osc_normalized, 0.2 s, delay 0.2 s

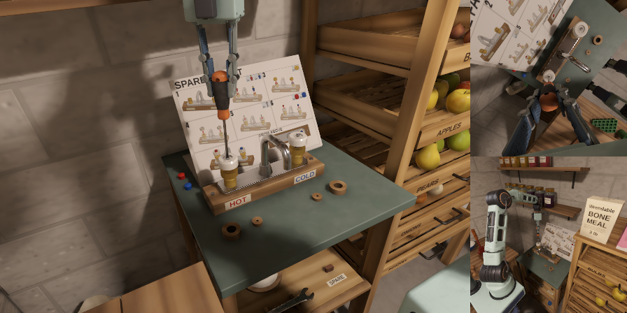R 538 161 299, 0 3 -100, -68 -74 -2, 31. Base. Camera 24 357 474, 78 -32 -54, -43 -90 -8

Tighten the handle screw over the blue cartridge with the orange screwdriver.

[-0.005, -0.051, 0.157, -0.003, -0.005, 0.337, 1.00, 0.000, 0.000, 0.000]
